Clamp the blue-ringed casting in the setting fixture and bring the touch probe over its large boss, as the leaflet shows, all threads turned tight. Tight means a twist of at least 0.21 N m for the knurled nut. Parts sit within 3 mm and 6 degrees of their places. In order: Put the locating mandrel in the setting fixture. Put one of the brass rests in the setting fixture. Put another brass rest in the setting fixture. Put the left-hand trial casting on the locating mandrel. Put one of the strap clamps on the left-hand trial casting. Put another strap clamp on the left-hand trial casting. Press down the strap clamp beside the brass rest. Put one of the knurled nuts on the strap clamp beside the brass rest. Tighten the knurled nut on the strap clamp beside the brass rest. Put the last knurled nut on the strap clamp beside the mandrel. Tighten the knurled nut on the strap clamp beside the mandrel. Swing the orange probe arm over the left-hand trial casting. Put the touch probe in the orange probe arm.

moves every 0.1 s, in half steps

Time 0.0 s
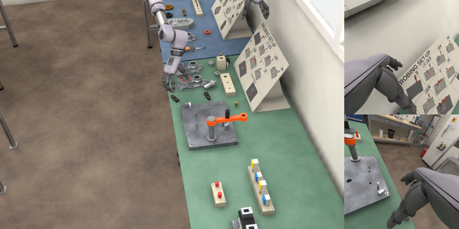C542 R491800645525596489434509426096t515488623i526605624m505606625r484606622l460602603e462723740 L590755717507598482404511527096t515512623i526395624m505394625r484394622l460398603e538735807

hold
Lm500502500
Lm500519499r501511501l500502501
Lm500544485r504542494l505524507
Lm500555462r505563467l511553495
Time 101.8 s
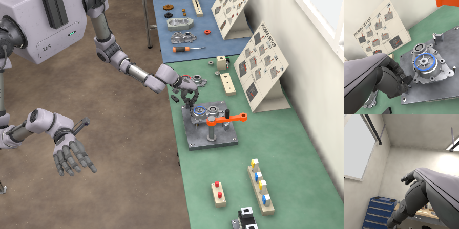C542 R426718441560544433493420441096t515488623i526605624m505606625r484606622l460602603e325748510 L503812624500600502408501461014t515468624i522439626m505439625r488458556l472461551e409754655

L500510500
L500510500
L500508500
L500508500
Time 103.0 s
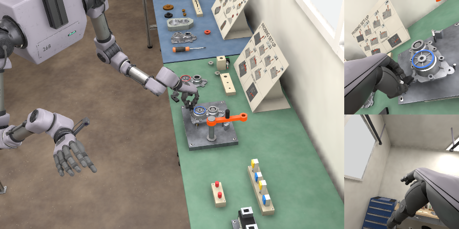C542 R426718441560544433493420441096t515488623i526605624m505606625r484606622l460602603e325748510 L503816624500600502408501461014t515468624i522439626m505439625r488458556l472461551e409754654

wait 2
Lt502486496i499509497m500507497r500499500
Lt500498500i500502500m500501500r500499500
Lt500501500i500499500m500499500r500501500
Lr500501500
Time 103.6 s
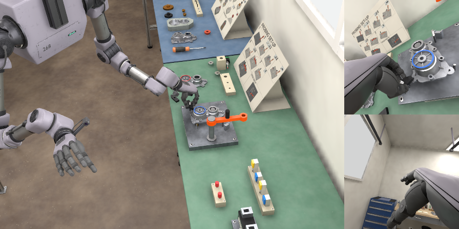C542 R426718441560544433493420441096t515488623i526605624m505606625r484606622l460602603e325748510 L503816624500600502408501461017t515470624i522438626m505438626r488458556l472461551e409754654

L497502500t500500499i500499500m500499500
Li500499500m500499500
Lt500504500i500496500m500496500
L500500500t500508500i501491499m500492499r500501504l500501503
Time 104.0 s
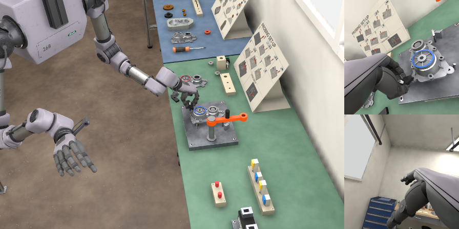C542 R426718441560544433493420441096t515488623i526605624m505606625r484606622l460602603e325748510 L503816624500600502408501461020t515471624i522435626m505436626r488458556l472461551e409754654

Lt500507500i501493499r500501505l500501504
Lt500503501i500496500m500496500r500500507l500501505
Lr500501506l500501505
Li500501500l500501504
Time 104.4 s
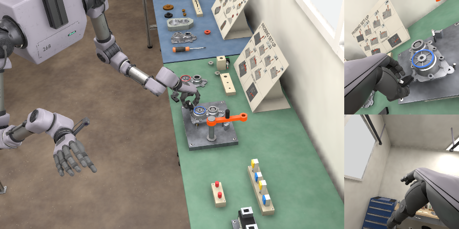C542 R426718441560544433493420441096t515488623i526605624m505606625r484606622l460602603e325748510 L503816624500600502408501461033t515477625i523429626m505429625r489459563l473462557e409754654

L500494500
L500480500r500500501
L496466502
L486456507
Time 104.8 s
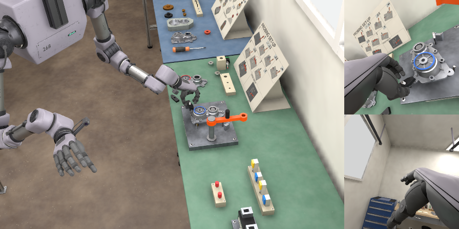C542 R426718441560544433493420441096t515488623i526605624m505606625r484606622l460602603e325748510 L502812624500600502408501461032t515477625i523430625m505429625r489460566l473463559e409754655

L481458510
L482468508
L490480505
L496492502
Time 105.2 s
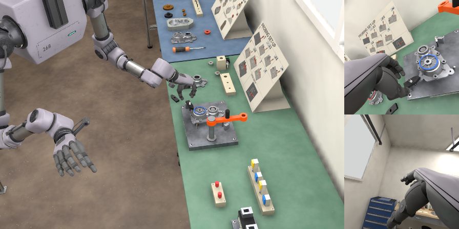C542 R426718441560544433493420441096t515488623i526605624m505606625r484606622l460602603e325748510 L499805626500600502408501461032t515477625i523430625m505429625r489460566l473463559e406752659

hold
hold
hold
L490506515500498500500
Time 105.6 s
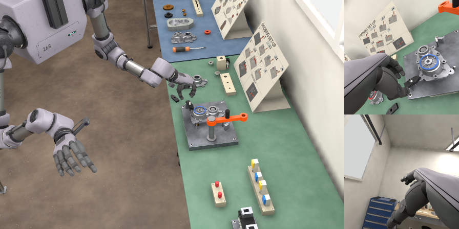C542 R426718441560544433493419441096t515488623i526605624m505606625r484606622l460602603e325748510 L499805626500600502408501461032t515477625i523430625m505429625r489460566l473463559e406752659

L477514536500496500500
L464524559500494500500
L456530573498490499500
L448536584497488500500
